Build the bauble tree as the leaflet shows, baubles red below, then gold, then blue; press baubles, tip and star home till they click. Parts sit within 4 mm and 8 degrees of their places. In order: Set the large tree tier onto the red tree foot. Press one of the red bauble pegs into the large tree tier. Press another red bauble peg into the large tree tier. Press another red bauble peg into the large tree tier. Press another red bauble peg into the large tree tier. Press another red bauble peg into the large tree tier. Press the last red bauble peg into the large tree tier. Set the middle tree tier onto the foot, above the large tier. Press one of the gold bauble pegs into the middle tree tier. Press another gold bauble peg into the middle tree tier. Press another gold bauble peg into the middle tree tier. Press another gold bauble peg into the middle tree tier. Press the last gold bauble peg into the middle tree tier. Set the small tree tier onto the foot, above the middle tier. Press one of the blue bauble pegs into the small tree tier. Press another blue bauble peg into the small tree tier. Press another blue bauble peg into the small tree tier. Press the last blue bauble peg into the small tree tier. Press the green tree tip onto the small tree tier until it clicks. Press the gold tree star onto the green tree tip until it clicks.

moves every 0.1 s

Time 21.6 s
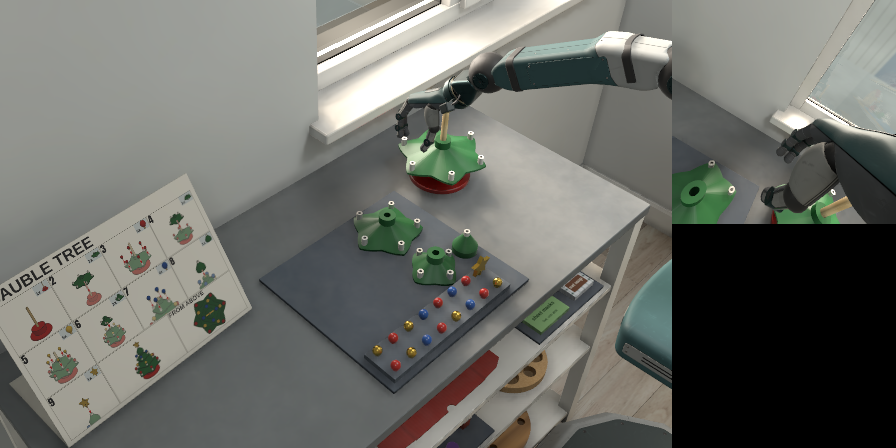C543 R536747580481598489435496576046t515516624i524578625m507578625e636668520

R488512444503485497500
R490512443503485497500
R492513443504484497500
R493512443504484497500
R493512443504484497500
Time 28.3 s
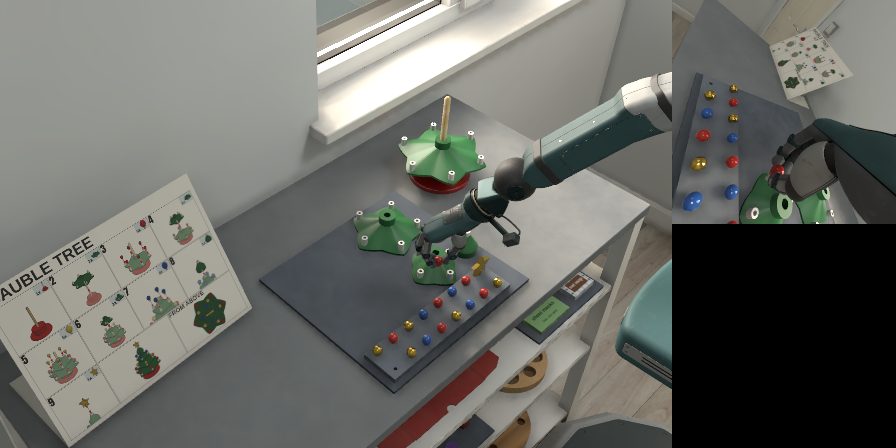C543 R546768519500599512400500504010t515534624i524559625m506558625e643662502

R523496555501513500500
R524496556501513499500
R523496556501513499500
R524496556501513500500
R524496556501513500500
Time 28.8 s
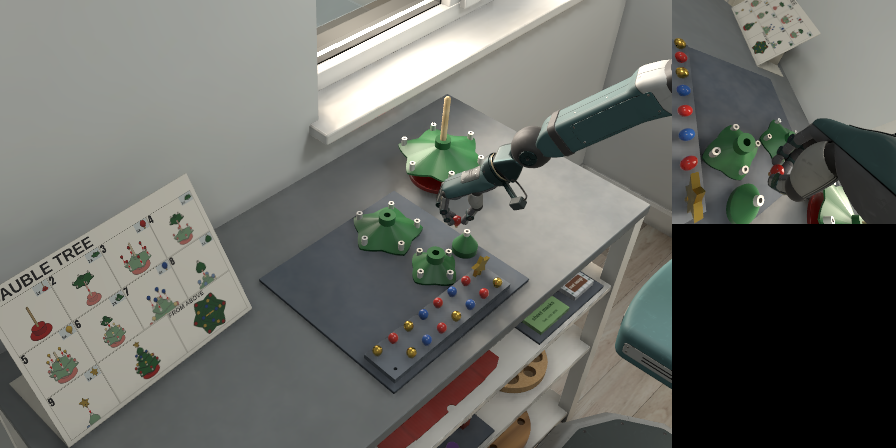C543 R558766545503599512404499527010t515534624i524559625m506558625e649660506

R524496556500514500500
R524497556500514499500
R524497556500513499500
R523496557501513500500
R522496558501512500500
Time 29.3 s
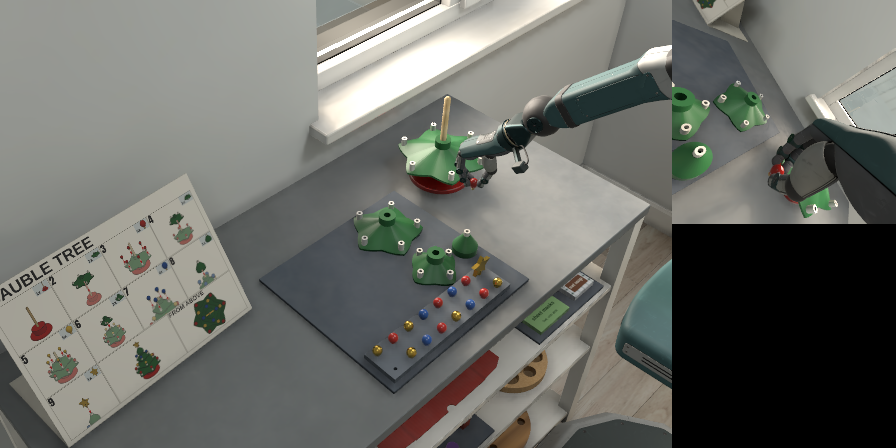C543 R568764569505599510412500547010t515534624i524559625m506558625e651661511

R519496558501512500500
R517496559501511500500
R514496559501510500500
R510496560500509500500
R504496560500508500500
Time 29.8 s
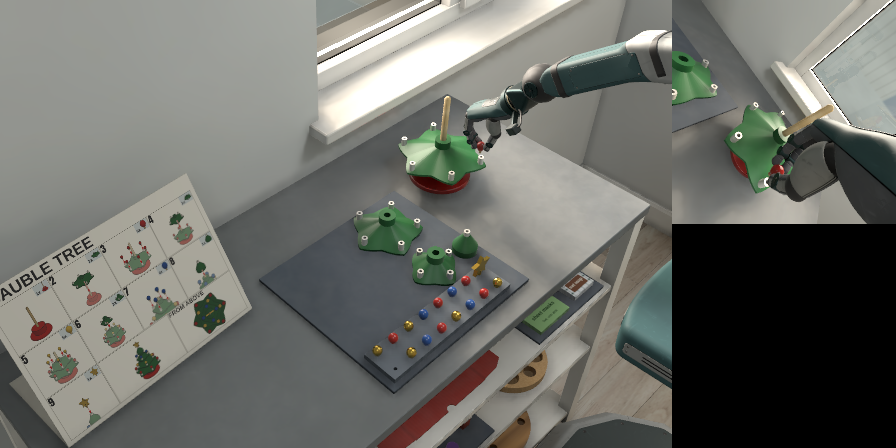C543 R576762601508599509423500564010t515534624i524559625m506558625e647664522

R500497559500507500500
R498498555501506500500
R498501548501505500500
R499507532
R499512515
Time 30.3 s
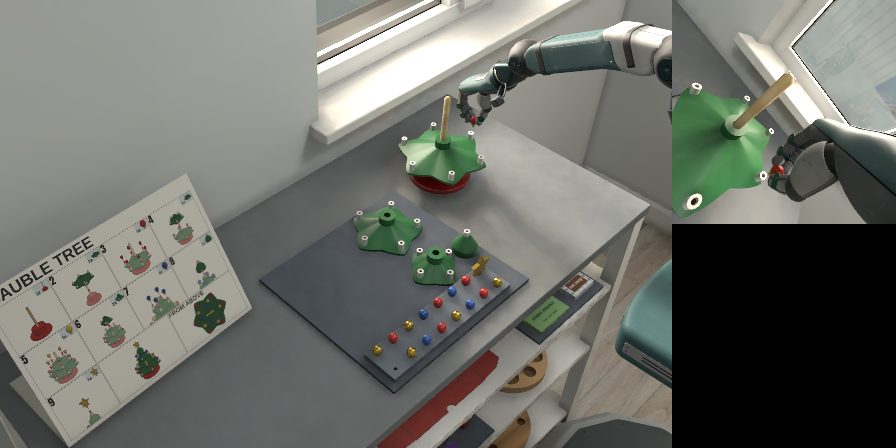C543 R575763623509599508429501570010t515534624i524559625m506558625e641672536

R500509505
hold
hold
hold
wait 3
R499505500
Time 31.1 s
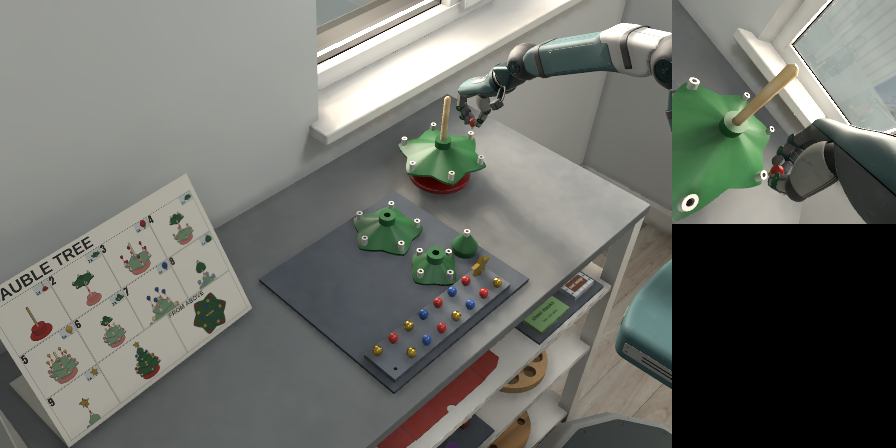C543 R575765624509599509429500570010t515534624i524559625m506558625e640673537

R499510500
R499512500
R500510500
R500506500
hold
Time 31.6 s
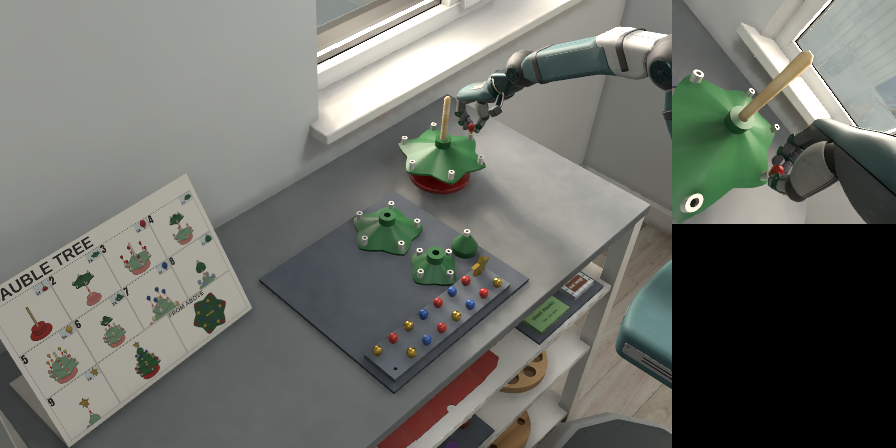C543 R574769624509599509429500570010t515534624i524559625m506558625e639675539

hold
Rt503523491i497489496m499489495
R500504500t504526489i497487495m499488494
R501506500m499487494
R501508500i498486495
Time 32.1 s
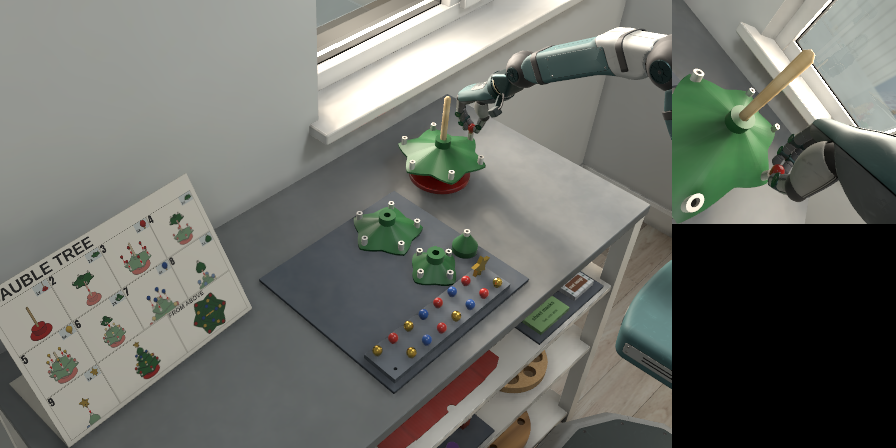C543 R575769624508599509429500570009t516534624i524559625m506557625e639675539

R500510500
R500511500
R500510500
hold
hold
R500505500t502520493i497490496m500491496
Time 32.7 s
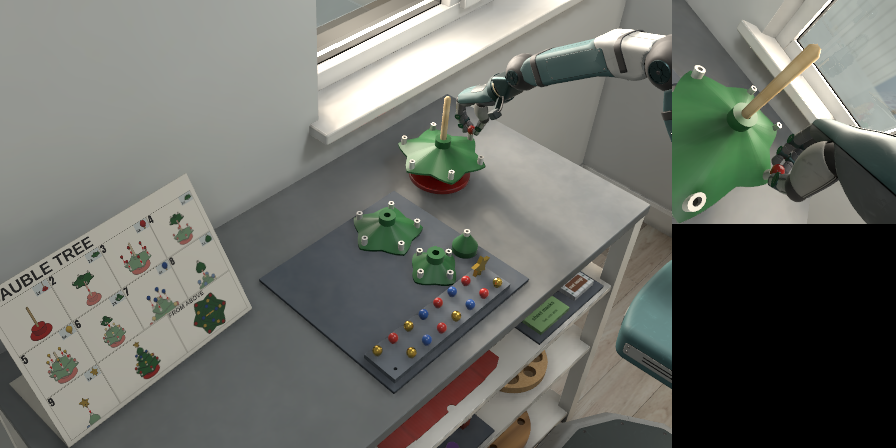C543 R574771624508599509429499570009t516534624i524559625m506557625e639675540

R500503500t501507498i499496499m500497499
R500501500t500499500i500501500m500501500
R501499500t500497500i501503500m500503500
R501492499t500496500i500505500m500505500
R501485496t500494500i500507500m500508500
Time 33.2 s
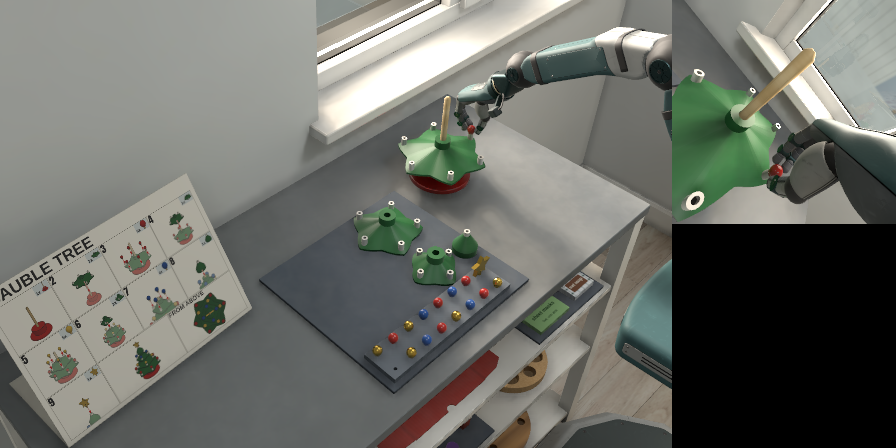C543 R575769624509599509429500570017t516530624i524563625m506562625e639675539

R502481483500499501500t500496500
R503484467499498501500i500502500m501503500
R503490453499497501500
R503498446499495501500
R503502443499494500500
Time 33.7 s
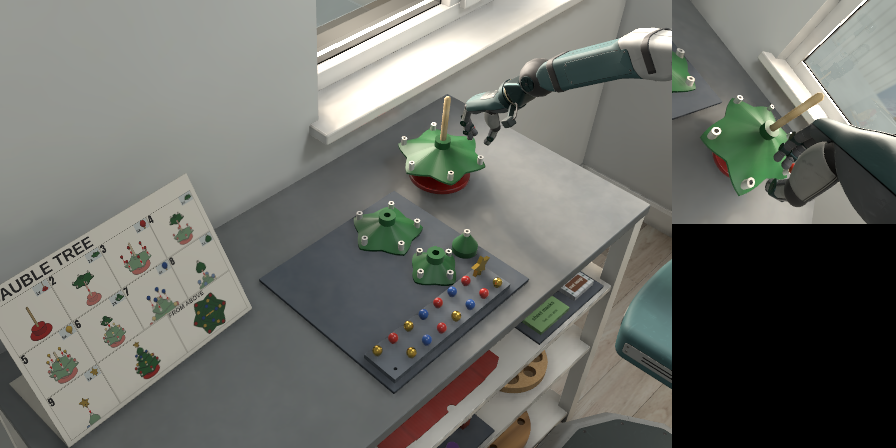C543 R576764603506599509425499566024t516527624i524566625m507566625e645666526

R501503442498494500500
R499503441498494501500
R498503441498493501500
R497503441498491500500
R495503441498490500500
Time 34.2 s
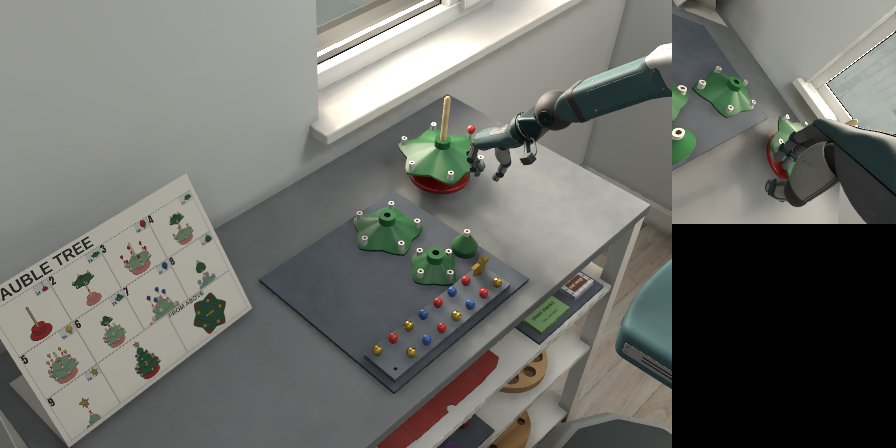C543 R576765574504600508417499556024t515527624i524566625m507566625e653660512

R493503441498490500500
R492503440498490501500
R492503439498489501500
R492502440498488500500
R491502439498487500500
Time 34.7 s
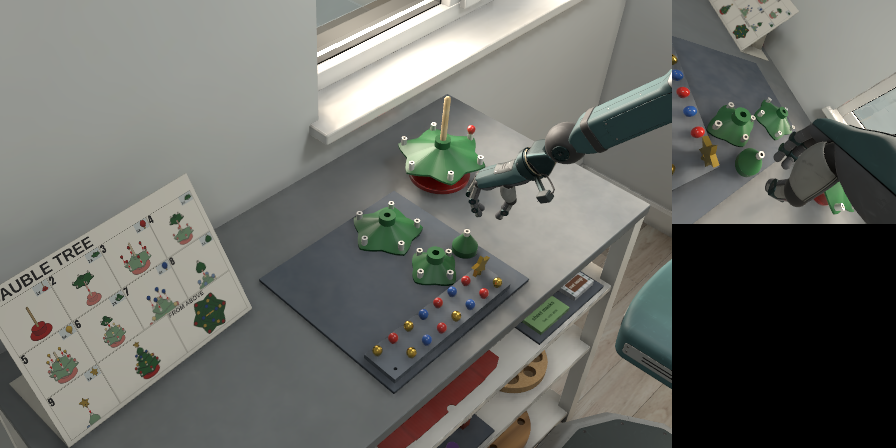C543 R573766544502600506408500538024t516527624i524566625m507566625e660658502

R491503439498487500500
R491504438498486500500
R492506439498486500500
R492515444498487501500
R493525451498489501500
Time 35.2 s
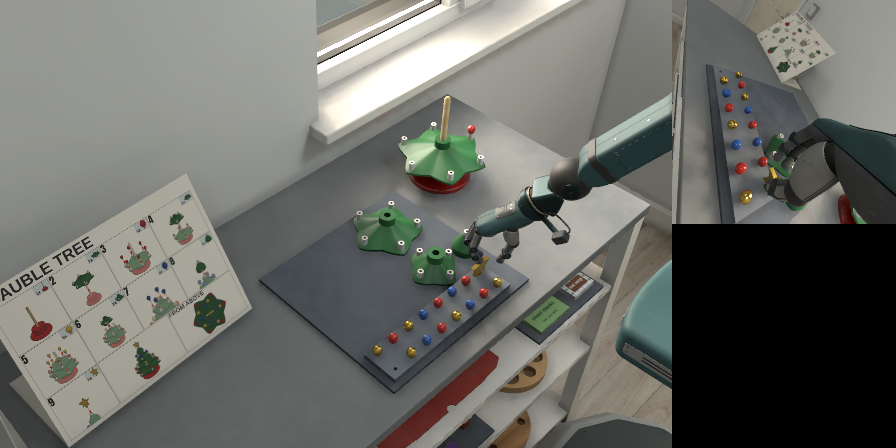C543 R569770519500600505402500518024t516527624i524566625m507566625e662658499

R495535468498493500500
R497537485
R499531494
R499520497
R500509498
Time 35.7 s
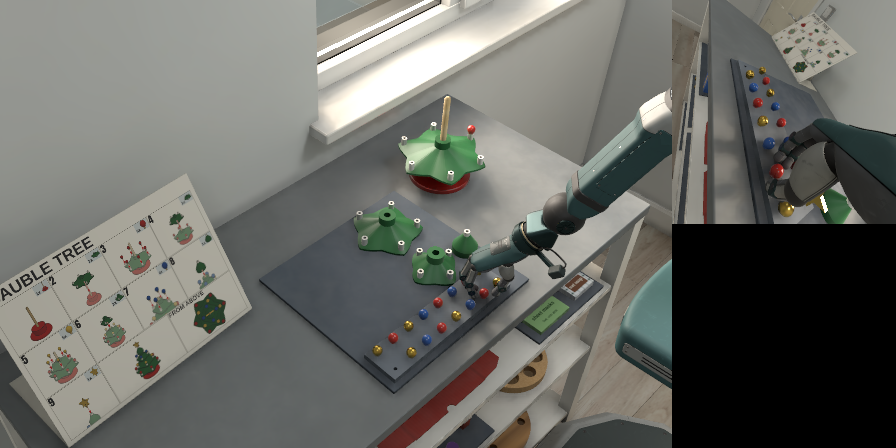C543 R568786510500600503401500512024t515527624i524566625m507566625e647660501

R500503499
hold
R500500500
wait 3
R500499501
R500498501
hold
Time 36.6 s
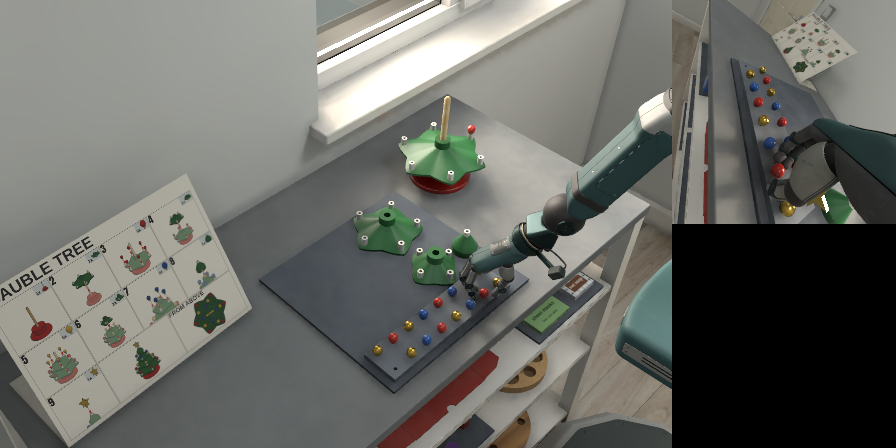C543 R568786511500600503401500512024t516527624i524566625m507566625e647661501

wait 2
Rt500503501i500495500m500495500
hold
Rt500504500i500495500m500495500
Rt500505500i500494500m500495500
Rt499505500m500495500
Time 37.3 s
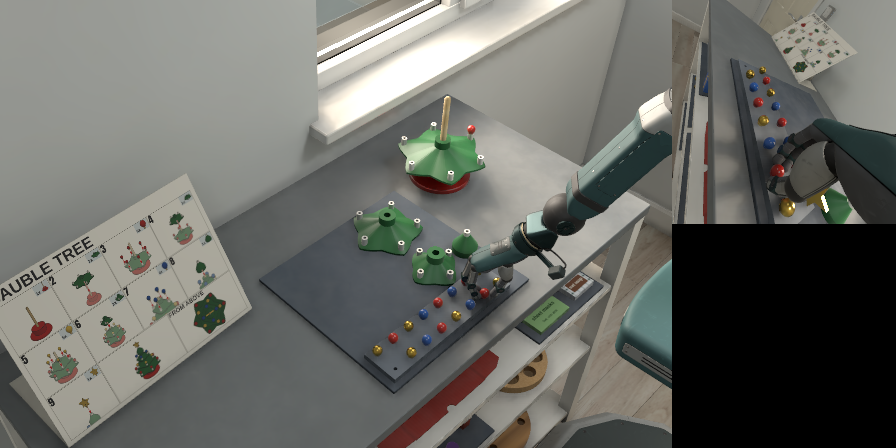C543 R568785511500600503401500512015t516531625i524561626m507561626e647661501

R500500500t499502500i499499500m500499500
Rt500507498i499496499m499496498
Rt502515494i498493497m499493496
Rt502521492i498489496m499490495
hold
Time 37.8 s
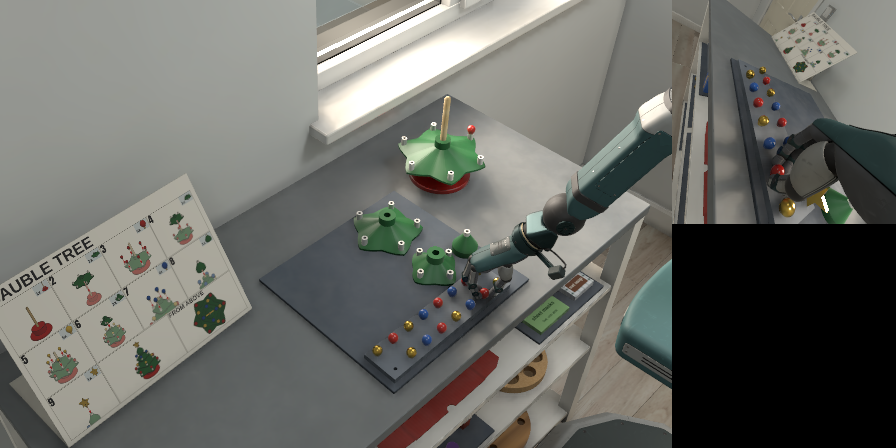C543 R568785510500600503401500512011t515533624i524559626m506559625e647661501

R500496500i498489496m500490496
R500488500
R499476502500501500500
R498464507500502500500
R494459517500504500500
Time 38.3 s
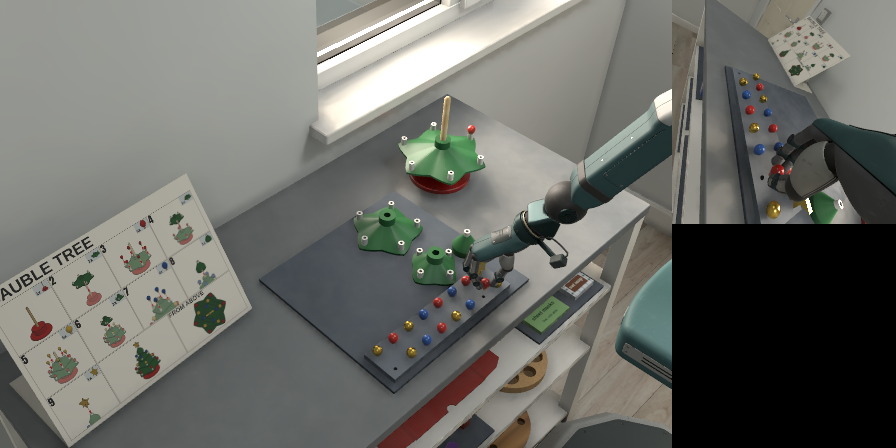C543 R568779511500600503401500512010t516534624i524559625m507558625e655659500

R490462529500507500500
R486472541500509500500
R483484549500511500500
R482493553500511500500
R482497555500511500500
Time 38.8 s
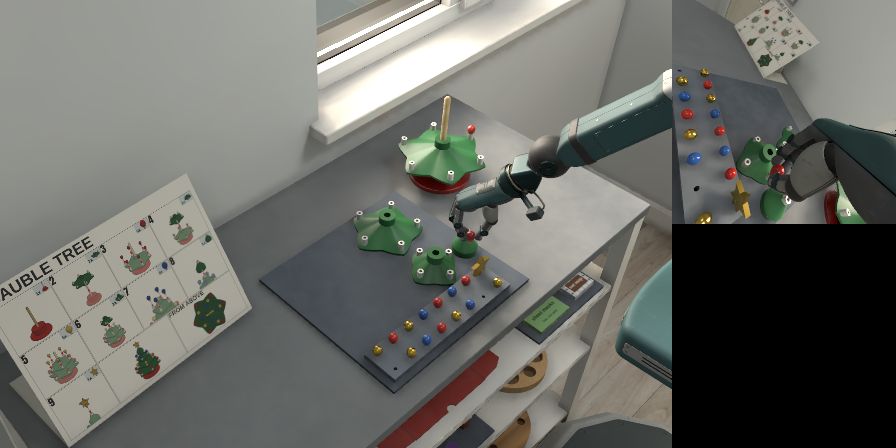C543 R560764531501600503404500529010t516534624i524559625m507559625e656659502

R483498556501510500500
R483499556501510500500
R483499556501509500500i498490497m499489495
R483498556501509500500
R483498556501508500500
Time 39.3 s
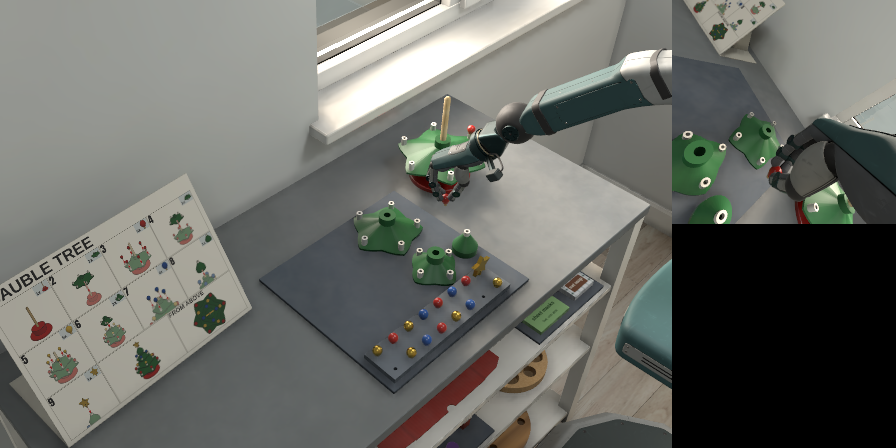C543 R551762559502600503411500545006t515536623i524556625m507558626e643663512

R483499555501508501500
R482499555501507501500
R482498555501507500500
R483499553501506500500
R485502549501505500500
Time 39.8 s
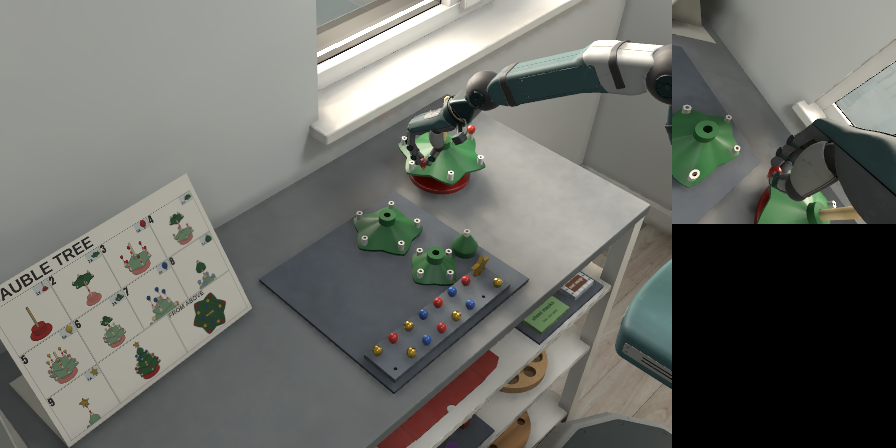C543 R542761586502600502417501555006t515536623i524556625m507558626e632671525

R489506538501504501500
R494511521m499488494
R498511508
R500507502
hold
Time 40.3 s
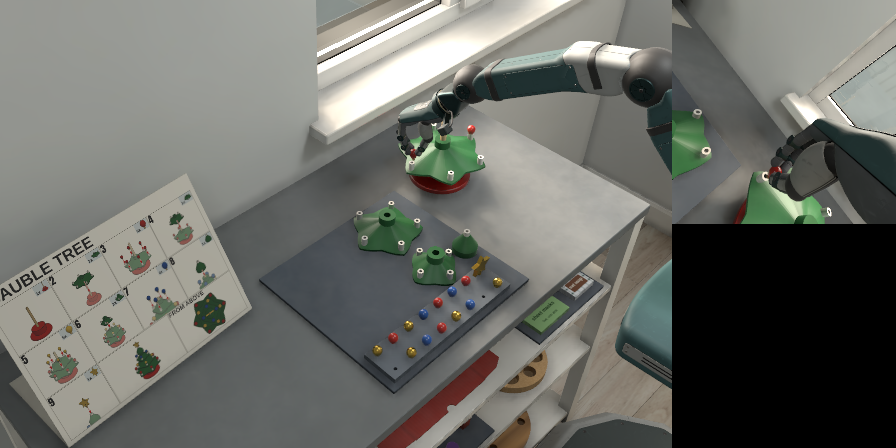C543 R538765597502600503419500558006t515536623i524556625m507558626e627677531

hold
hold
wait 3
R499499500500500501500t503517494m498487493
R499498500501500502500
R499498500502500502500
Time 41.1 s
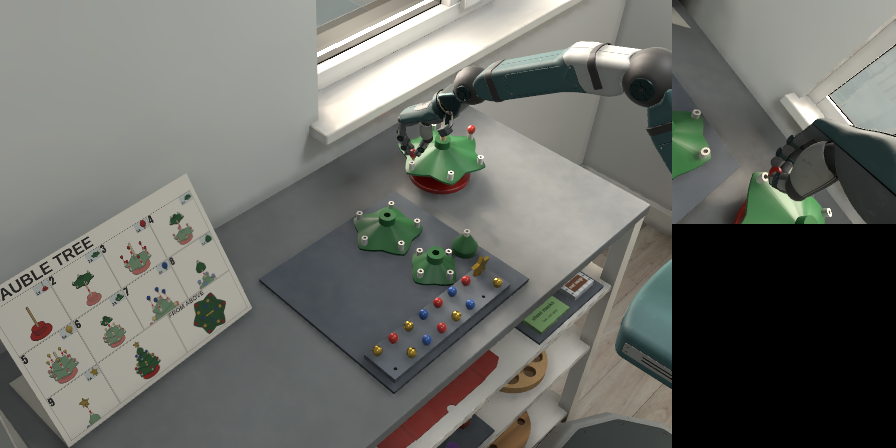C543 R538765597500600504419498559006t515536623i524556625m505558626e627677531

R499498500502500502500
hold
R500500500
R500504499500500500500
R500507500
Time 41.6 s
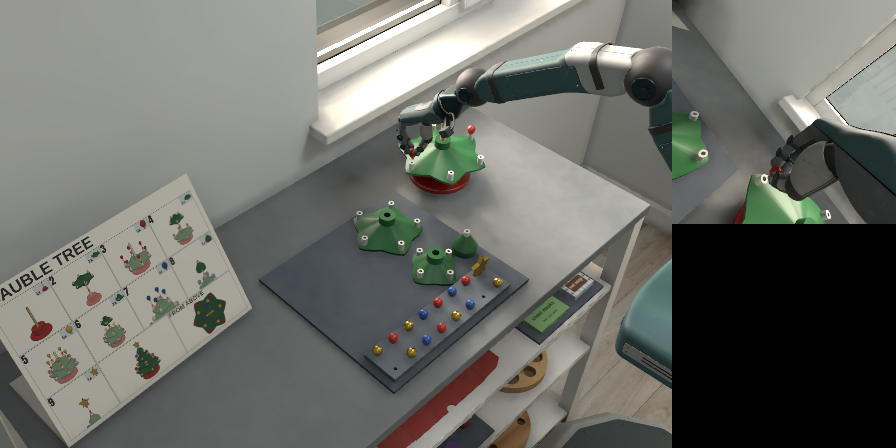C543 R538765597498600505419496558006t516536623i524556625m505558626e627676530

R500508500
R500507500
R500505500t502516494m501488493
hold
hold
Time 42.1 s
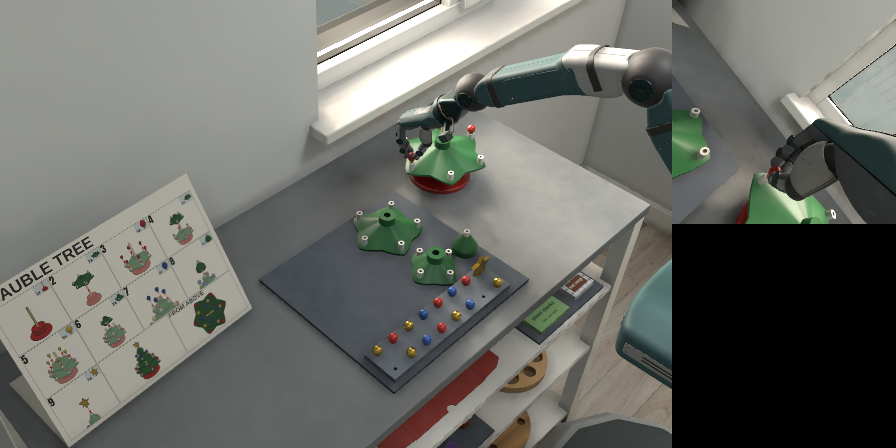C543 R538767597498600506419495558006t516536623i525556625m506558625e627677531

hold
Rt501519493i497489495m499486492
R501504498t502522491i496488494m499485491
R501506497t502523491
R501508498m499484491
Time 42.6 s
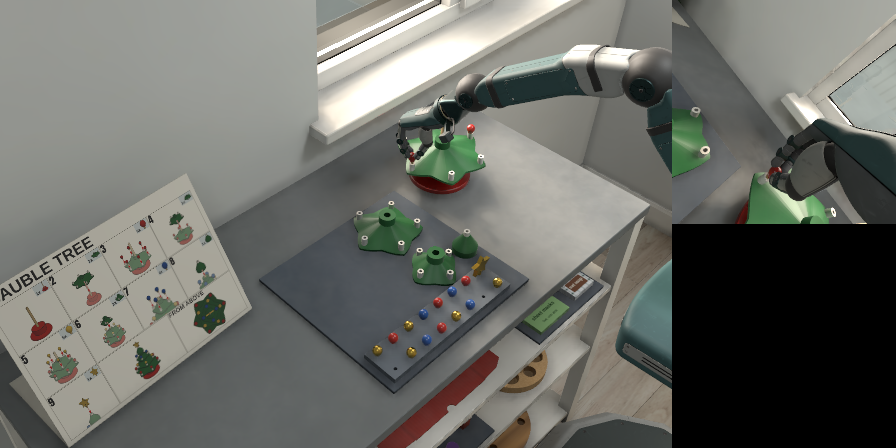C543 R538768597498600506419495558006t514536623i524555625m507558626e627677531

R500509498
R500510498
R500510499
R500510499t507523491i498490496
hold
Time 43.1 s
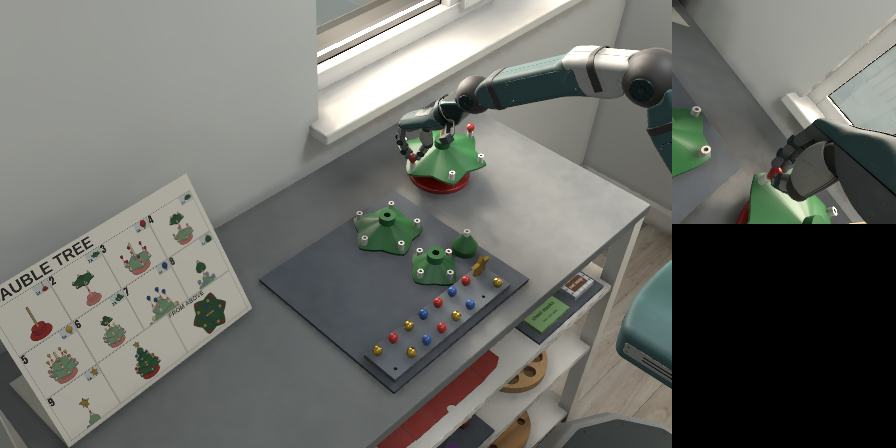C543 R538768597498600506419494558005t512536623i523555624m508559625e626677531

hold
R500506498t508521492i498491497m497484492
R500503498t508520493i498492497m497485492
R500502499t508519493
Rt507518494
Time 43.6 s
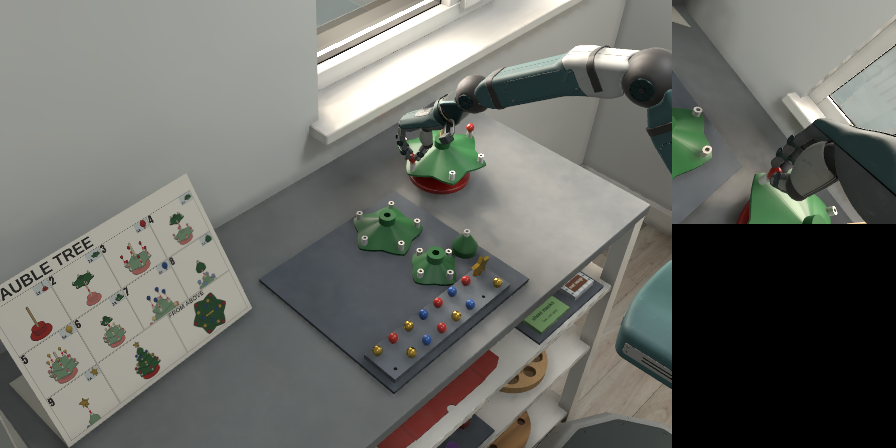C543 R538768596498600506419495558006t514536623i524555625m507559626e627677531

Rt506517494i498492497
hold
hold
hold
Rt503517494
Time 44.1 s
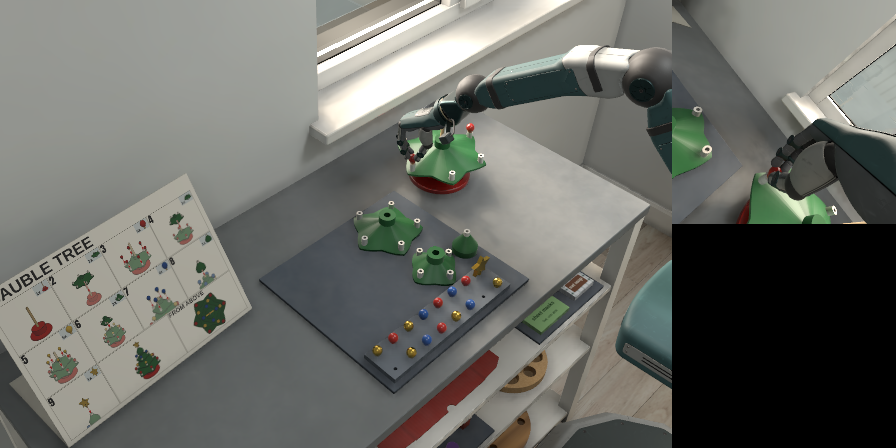C543 R538768596498600506419495558006t517536624i524556625m507558625e627677531

Rm499487493
hold
hold
R500504499t503522491i497489495m498485491
R501505498t503523490m498484491
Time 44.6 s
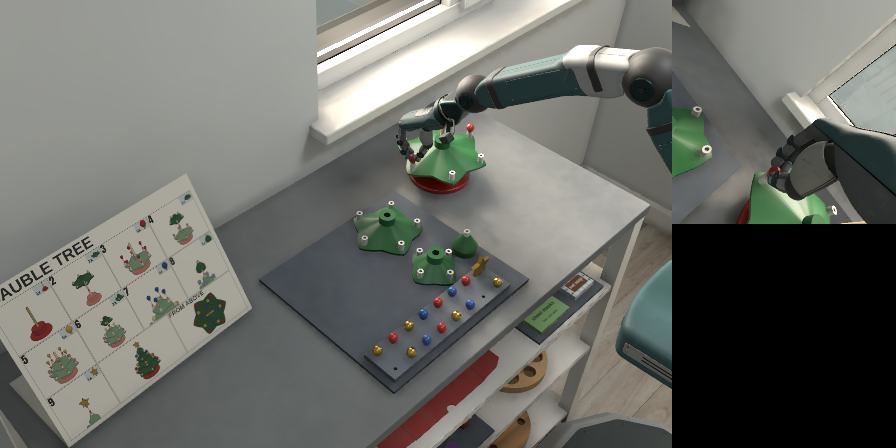C543 R538768596498600506419495558006t517536624i524556625m507558625e627677531

R501507498i497488495
R501509499i498488495
R500510499
R500511498
R500508499
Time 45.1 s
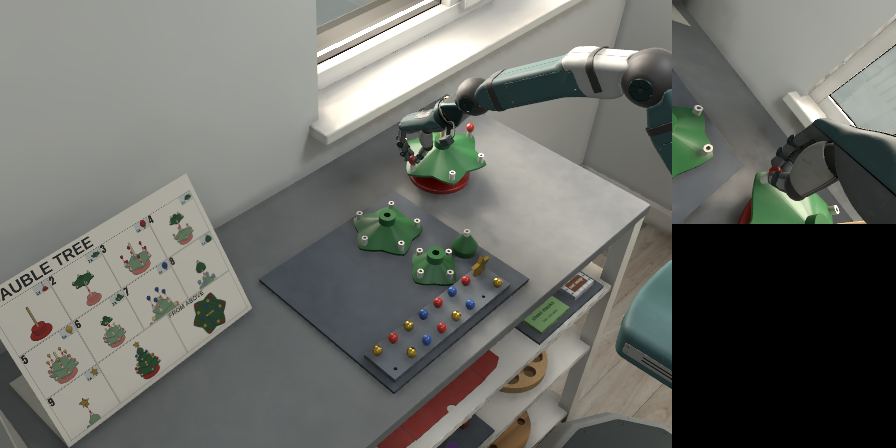C543 R538769596498600506419495558005t517536623i524556625m506557625e626677531

hold
R500508499t501522491
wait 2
R500505499t500512496i498494498m500492496
R500503499t501500500i500500501m500499500
R500501499t500498500i500502500m500502500
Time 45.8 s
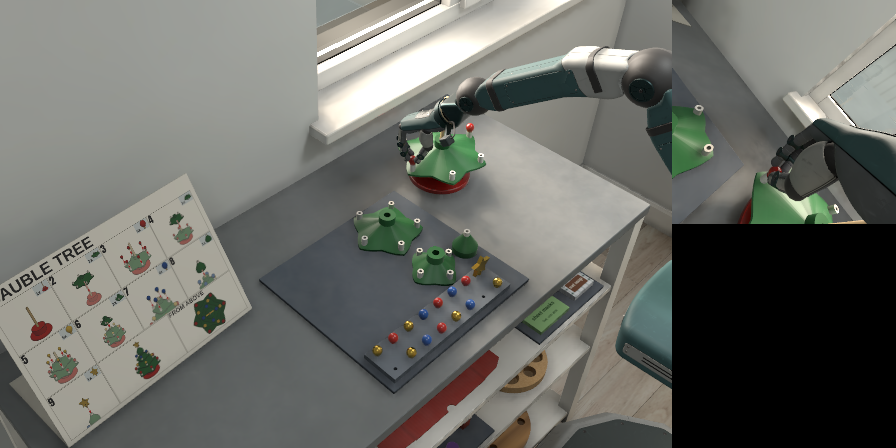C543 R538769596498600506419495558008t517535624i524557626m506558625e627677531

R500499499t500496500i500504500m500504500
R497493497t499493500i500509499m500508500
R495486494500499500500t499492501i500509500m500509500
R497482482500497500500t499495501i500506500m500505500
R501484469500495499500i500502500
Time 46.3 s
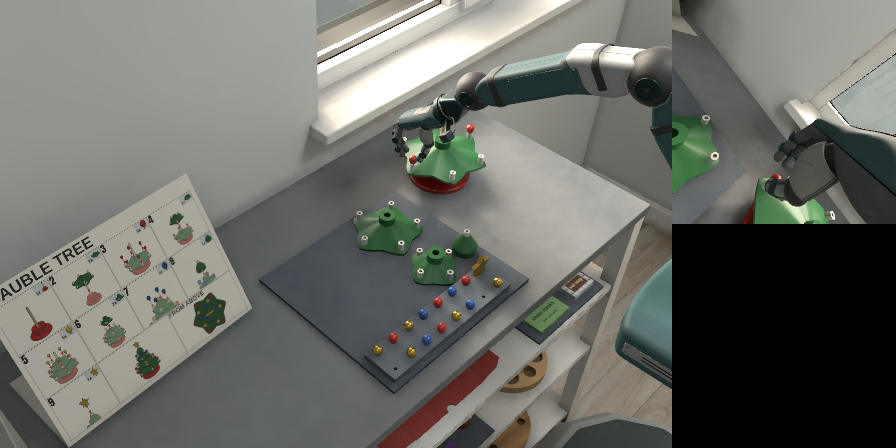C543 R537764591498600505417496556025t516527624i524567625m506567625e628675528

R504493457500494499500t499500500
R504503448499493499500
R505508444499492499500
R505508444499491499500
R505508443499491499500
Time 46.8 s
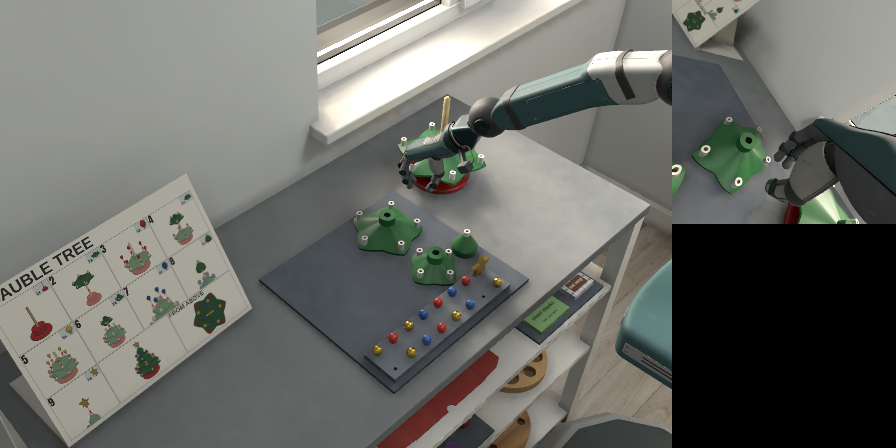C543 R540765564499600505410497544025t515527624i524567625m506567625e634668517

R504508443499491499500
R504508442499490499500
R504508442499489499500
R504508442499489499500
R504508441499489499500
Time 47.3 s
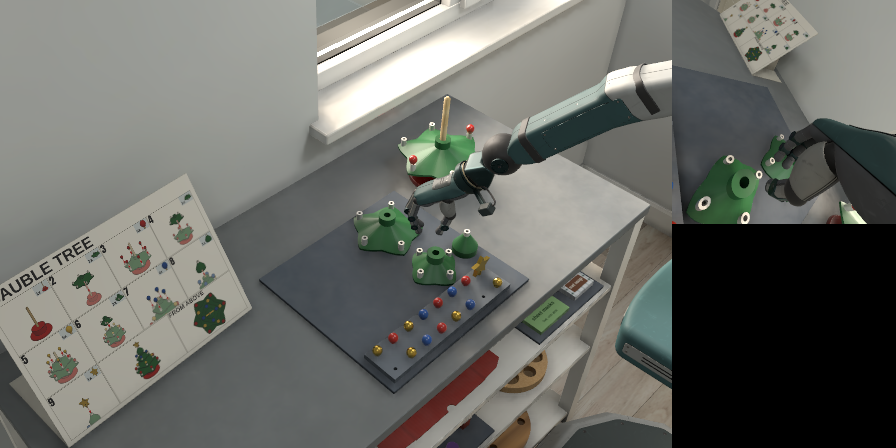C543 R542769535500600504404498526025t515527624i524567625m506567625e638664508

R504508441499489499500
R504508442499488499500
R504510442500488499500
R504514445499488499500
R503523461499492500500
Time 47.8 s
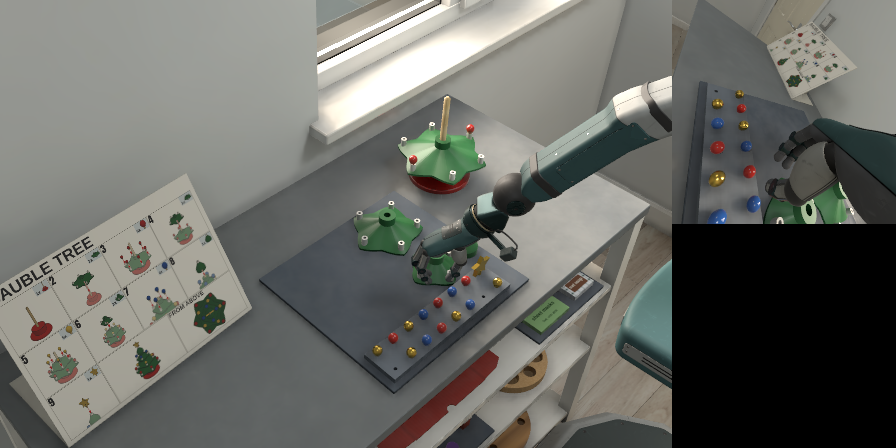C543 R545775508500600504400500506025t515527624i524567625m506567625e639663501

R501530479499496500500
R500527491
R500519496
R500509498
R500503499
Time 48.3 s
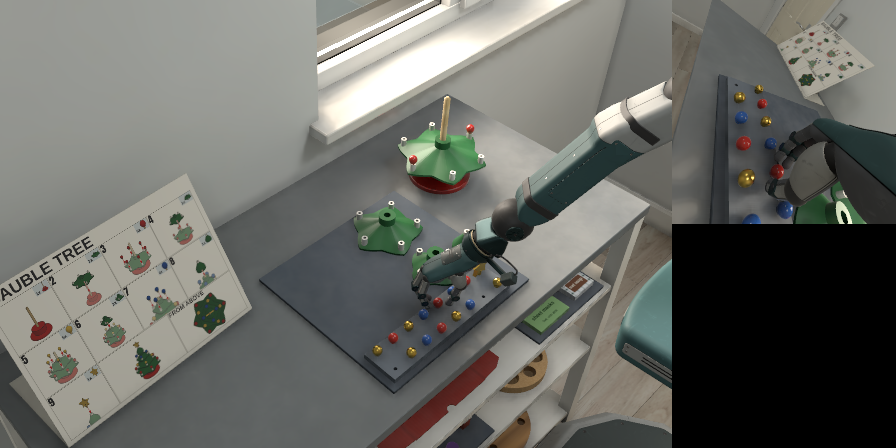C543 R545785505500600503400500504025t515527624i524567625m506567625e632666500

hold
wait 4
Rt500504500i500496500m500496500
hold
Rt500504500m500496500
Rt500504500i500496500m500496500
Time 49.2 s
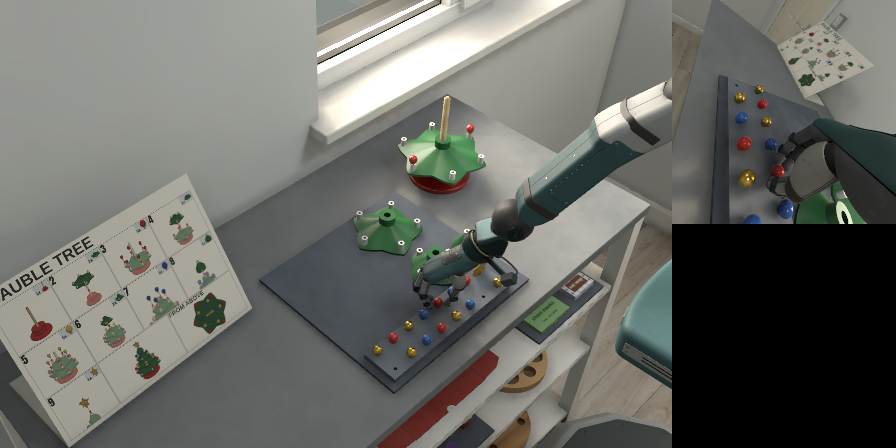C543 R545785504500600503400500504017t515531624i524563625m506563625e632666500

Ri500496500m500496500
Rt500504500i500496500m500496500
Rt500499500i500496500m500501500
Rt500507498i499498499m500498499
Rt501515495i498495498m500494497
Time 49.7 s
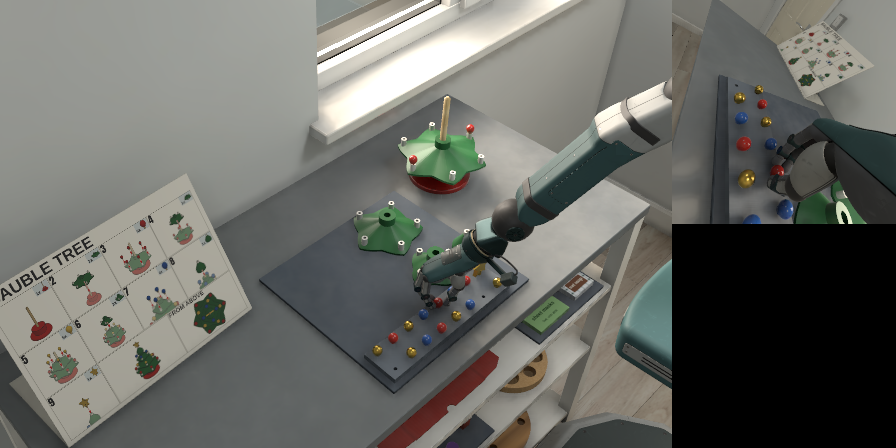C543 R545785504500600503400500504012t515533624i524559625m506560625e632666500

Rt502518494i498494498m500492497
R500496500t502513496i499494498m500494498
R500488501i499493498m500493498
R501477505500501500500t501513496m499493497
R502467514500503500500
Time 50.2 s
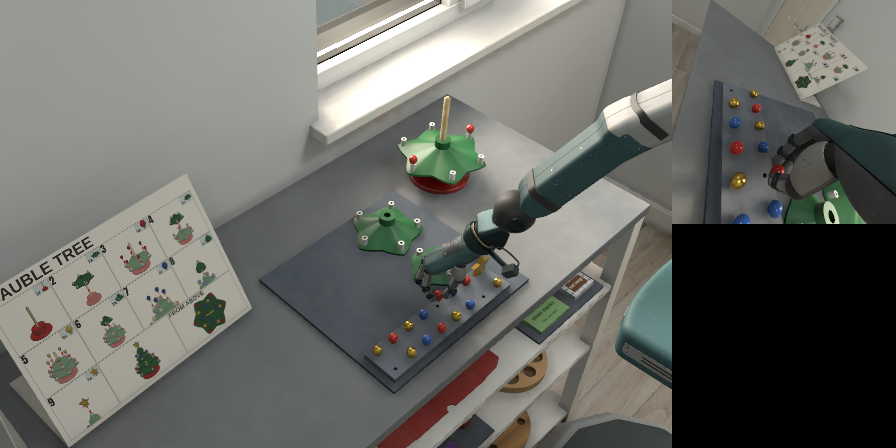C543 R545779506500600503400500505010t516535624i524560625m506559625e635665500

R504467527500506500500t501514495i499493497
R507477541500509500500t501515495i498491497m500492497
R509486552500512500500
R509491556500513500500t501517494i498491497m500491496
R510492557500513500500t501519493i498490497
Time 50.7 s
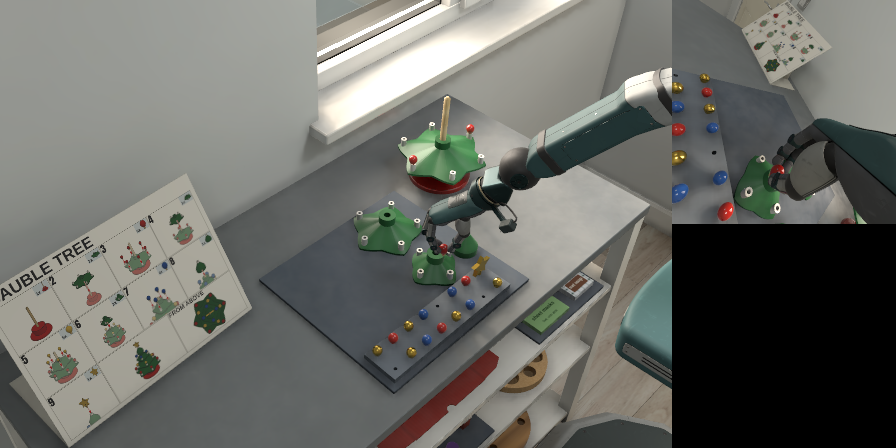C543 R549769528500600503403500524009t515535624i524559625m506559625e644662504

R510493558500513500500
R511493559501513499500
R511493560501512499500m500491496
R511493559501512500500
R511493559501512500500
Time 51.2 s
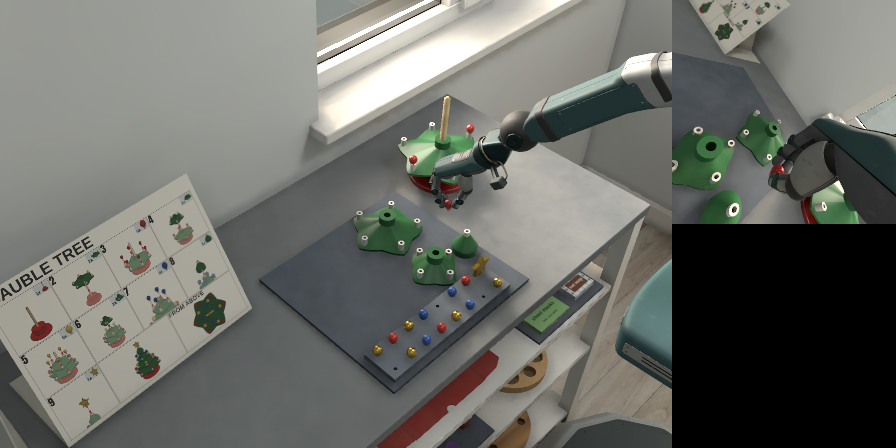C543 R553765554501600503409500542009t515535624i523559625m506559625e645662510

R511493559500512500500
R511493559500511500500
R511494556501510500500
R511496553501509500500
R508501541501507500500
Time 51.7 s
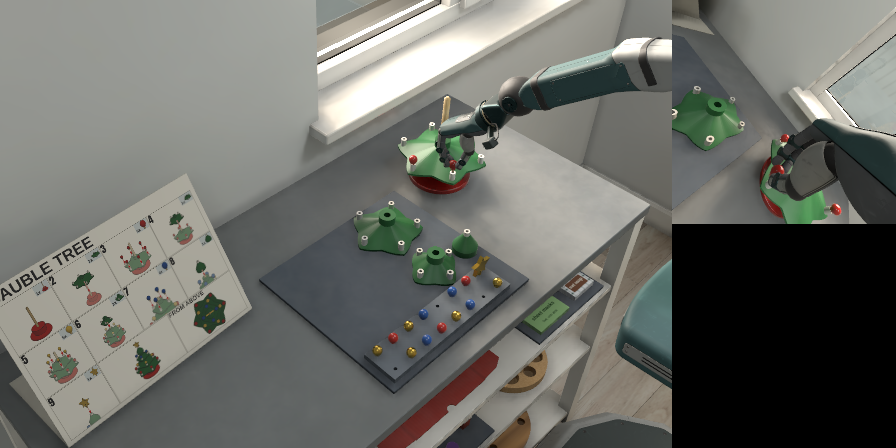C543 R558762582502600502419500559009t515535624i523559625m507559625e643665519

R505509524500504500500
R503511510
hold
hold
R501500501
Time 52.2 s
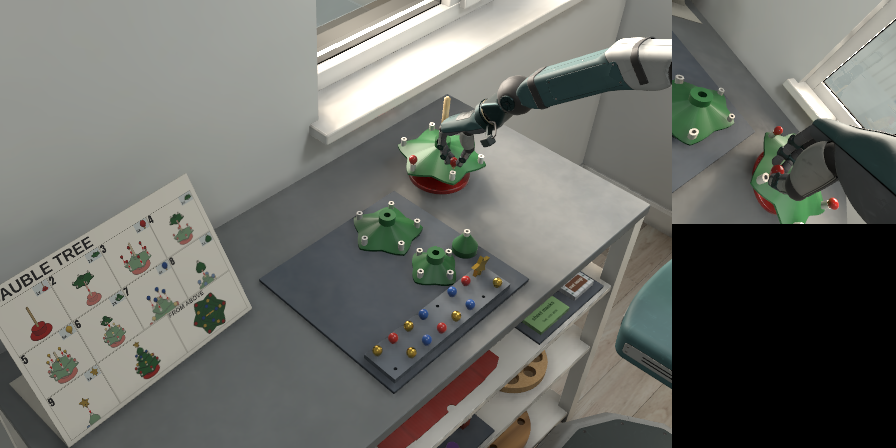C543 R560765588502600503422500562009t515535624i523559625m507559625e641666522

hold
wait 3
R500504500
R500508500
R499510500
R500509500
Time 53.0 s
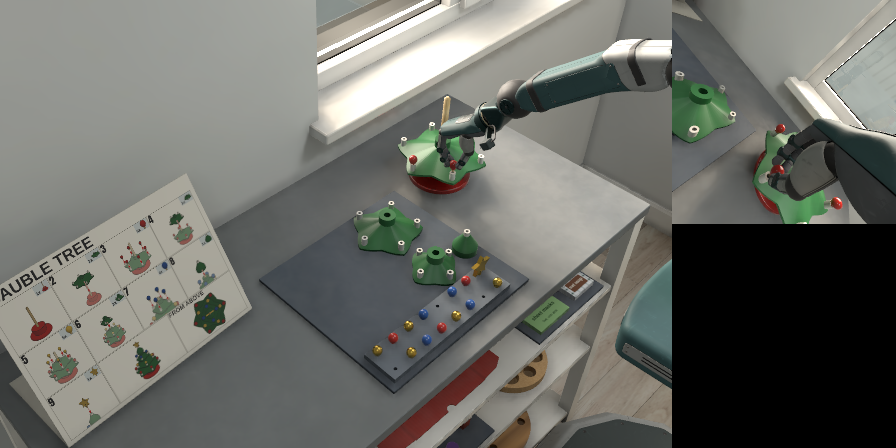C543 R560767588502600503422500562009t515535624i523559625m507559625e640667523

R500506500
hold
R500502500500500500500
hold
Rt503522492i498489496m499489495
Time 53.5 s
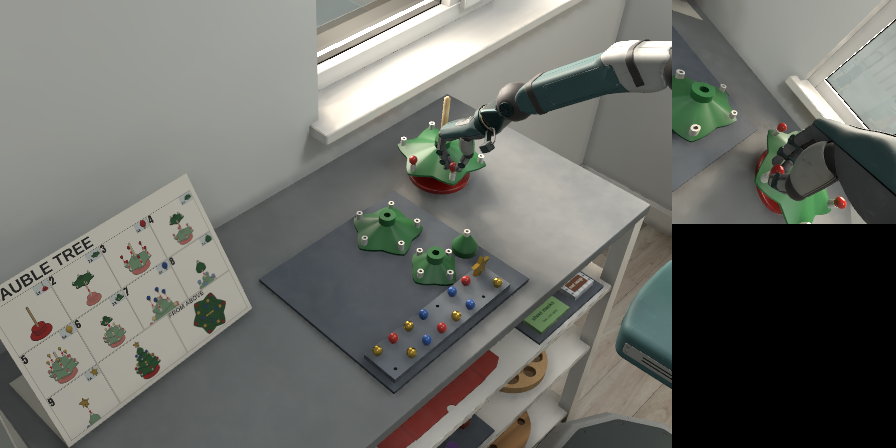C543 R560769588502600503422500562009t515535624i523559625m507559625e639667523

R501504500t503525490i498487495m499487494
R501506499t503526489
R501508499
R500509500
R500510500
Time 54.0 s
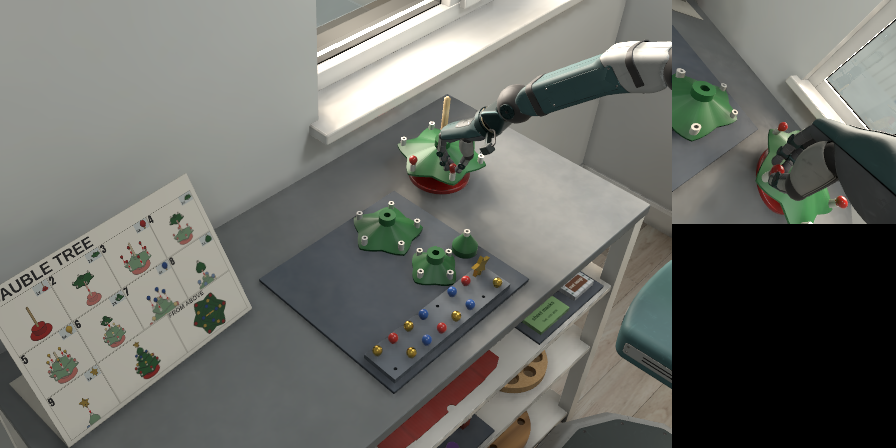C543 R560770588502600503422500562008t515535624i524559625m506559625e639668524

R500509500
hold
hold
R500504500t501513496i499493498m499493497
R500502500t500501500i500500501m500499500
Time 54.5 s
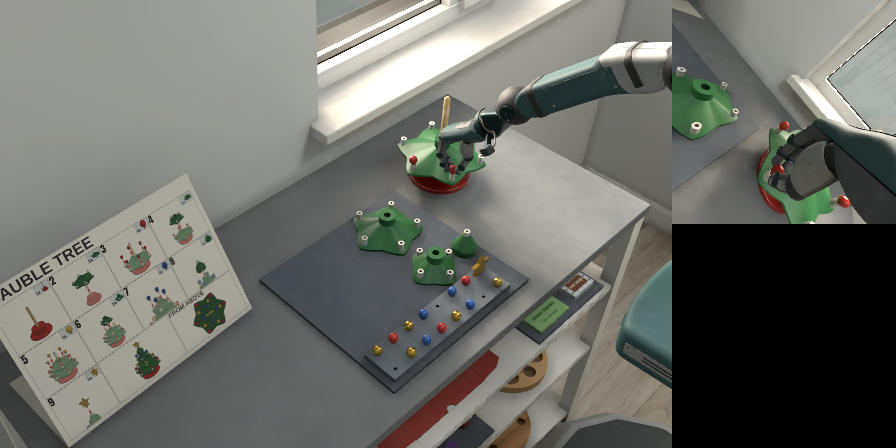C543 R560770588502600503422500562009t515535624i524559625m506559625e639668524

R500501500t500498500i500502500m500502500
R501498500t500496500i500504500m501504500
R501491500t500496500i500506499m500506500
R500485497t500496500i499506499m500506500
R500484482501496500500i499503500m500503500
